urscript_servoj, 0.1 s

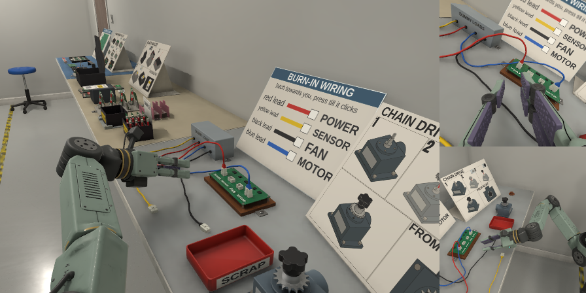R joints 39 109 -64 130 -122 76 52, 696 268 932, 83 39 -40, 54 -75 38, 27. Torso joints 420. Camera 578 -444 1296, 28 88 -39, 95 -30 0
servoj([0.6765, 1.9052, -1.1131, 2.2619, -2.1353, 1.3293, 0.9030])
rq_move(198)
set_torso([0.420])

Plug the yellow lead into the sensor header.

servoj([0.6909, 1.9010, -0.9830, 2.1995, -1.8104, 1.3874, 0.5099])
set_torso([0.421])
